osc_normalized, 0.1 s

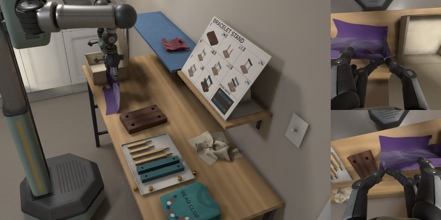R 408 -96 227, 5 -2 -100, 10 99 -1, 0, tips 0 -11 144, 23 77 145, 0 7 146, -23 77 145. L 428 130 224, 12 0 -99, 12 99 1, 0, tips 0 7 146, 23 -78 145, 0 -10 147, -23 -80 145. Base. Camera 81 -1495 1113, 33 72 -61, 92 -39 3

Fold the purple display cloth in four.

[0.000, 0.001, 0.013, 0.000, 0.000, 0.000, 1.00, 0.000, 0.000, 0.000, 0.000, 0.000, 0.000, 0.000, 0.000, 0.000, 0.000, 0.000, 0.000, 0.000, -0.002, 0.012, 0.000, 0.000, 0.000, 1.00, 0.000, 0.000, 0.000, 0.000, 0.000, 0.000, 0.000, 0.000, 0.000, 0.000, 0.000, 0.000, 0.000, 0.000, 0.000]
